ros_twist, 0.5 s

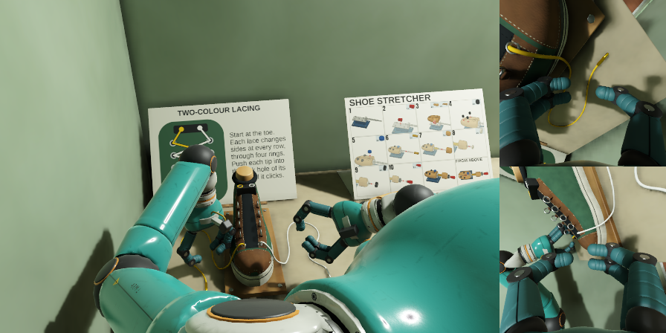R 424 -84 121, 69 52 -50, -45 -24 -86, 19, tips 0 -21 130, 12 14 131, -12 14 131. L 557 74 49, 3 0 -100, -21 98 -1, 33, tips 0 27 130, 12 -23 130, -12 -23 130. Base. Camera -125 320 613, 79 -42 -44, -49 -87 -5

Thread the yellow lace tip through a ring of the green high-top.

right_twist: {linear: {x: 0.002, y: 0.003, z: -0.015}, angular: {x: 0.00, y: 0.00, z: 0.00}}
right_gripper: {position: 0.013}
right_thumb: {thumb_x: 0.000, thumb_y: 0.007, thumb_z: 0.000}
right_index: {index_x: 0.000, index_y: 0.000, index_z: -0.002}
right_middle: {middle_x: 0.000, middle_y: 0.000, middle_z: -0.002}
left_twist: {linear: {x: -0.006, y: 0.007, z: -0.024}, angular: {x: 0.02, y: 0.06, z: 0.00}}
left_gripper: {position: 0.032}
left_thumb: {thumb_x: 0.000, thumb_y: 0.000, thumb_z: 0.000}
left_index: {index_x: 0.000, index_y: 0.000, index_z: 0.000}
left_middle: {middle_x: 0.000, middle_y: 0.000, middle_z: 0.000}
cmd_vel: {linear: {x: 0.000, y: 0.000}, angular: {z: 0.000}}
